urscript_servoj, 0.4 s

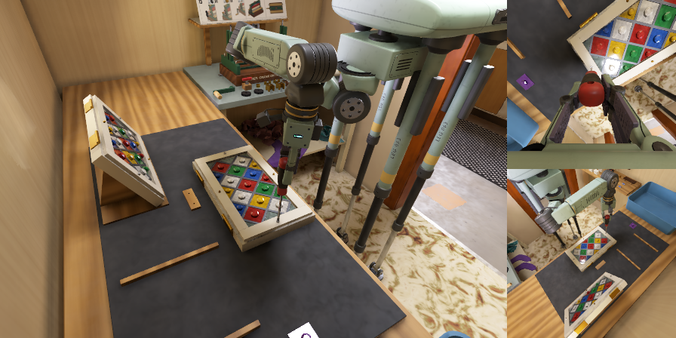R joints 36 114 -70 118 -63 97 120, 570 180 220, 6 -3 -100, -55 -83 -1, 31. Torso joints 617. Base. Camera 887 592 622, -38 -69 -61, -89 46 3
servoj([0.6358, 1.9824, -1.2136, 2.0512, -1.1006, 1.6989, 2.0968])
rq_move(189)
set_torso([0.617])
set_base([0.000, 0.000, 0.0000])

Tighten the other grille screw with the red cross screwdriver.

servoj([0.6176, 1.9638, -1.2256, 2.0434, -1.1099, 1.7162, 2.3123])
rq_move(208)
